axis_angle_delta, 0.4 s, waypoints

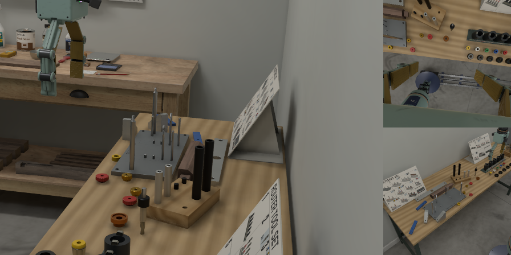R 658 -298 1213, 0 0 -100, 0 -100 0, 176. Camera 1131 -1585 1558, -12 95 -30, 99 14 6

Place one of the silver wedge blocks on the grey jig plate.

position: 0.0 0.0 -0.7
